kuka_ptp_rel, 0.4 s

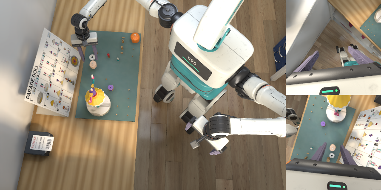R joints 79 89 -81 101 -82 78 -44, 405 -459 187, 13 19 -97, 82 -58 0, 59. L joints -18 133 42 113 -46 88 -136, 357 258 403, 0 0 -100, 0 -100 0, 128. Torso joints 389. Base. Camera 663 206 1436, -24 -23 -94, -73 69 2

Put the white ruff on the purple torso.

R: PTP_REL {A1 -9.09, A2 6.18, A3 -7.41, A4 -2.32, A5 -1.95, A6 -17.85, A7 9.57}
